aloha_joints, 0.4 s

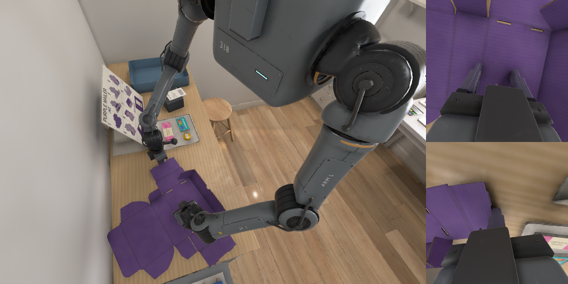R joints -1 30 -37 77 -38 -50 73, 288 -242 18, 0 2 -100, 0 -100 -2, 0. L joints 12 15 -49 60 -40 -24 -11, 328 27 20, 0 -47 -88, -100 0 0, 66. Torso joints 702. Base. Camera 423 295 930, -38 -44 -81, -80 60 6
[0.210, 0.261, -0.857, 1.044, -0.695, -0.427, -0.189, 0.70, -0.018, 0.522, -0.651, 1.347, -0.671, -0.873, 1.274, 0.00, 0.702, 0.000, 0.000, 0.000]

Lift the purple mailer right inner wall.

[0.207, 0.250, -0.868, 1.013, -0.672, -0.415, -0.209, 0.70, -0.132, 0.587, -0.503, 1.624, -0.863, -0.796, 1.425, 0.00, 0.702, 0.000, 0.000, 0.000]
